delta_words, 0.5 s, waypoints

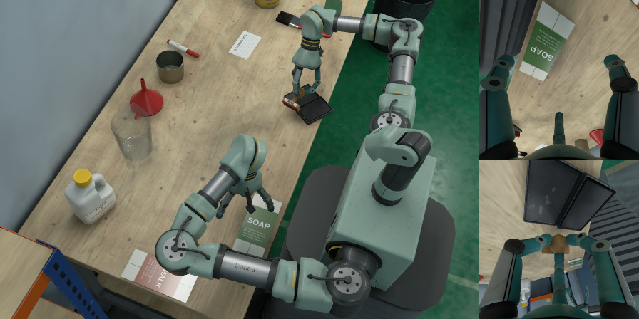R 259 1323 1079, -9 88 -47, 41 -40 -82, 26, tips 0 -21 146, 17 11 146, -18 11 146. L 60 1253 637, 0 100 0, -78 0 -63, 142, tips 0 82 147, 71 -41 147, -71 -41 146. Camera 1401, 3 85 52, 100 -4 0

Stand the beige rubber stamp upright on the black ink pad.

R right 10 up 17 near 4 tipaway 1 cw 15 tipright 16 close 15t500516492i483488491m518487489 L right 0t500499499i500500500m499499501
